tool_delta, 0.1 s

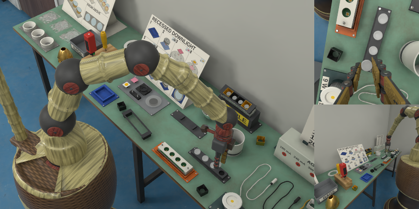R 239 1387 935, 0 100 0, 51 0 86, 26. Base. Camera 2287, -1 74 67, 100 1 0

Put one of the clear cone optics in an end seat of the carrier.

R546483492500501500497 B500500500
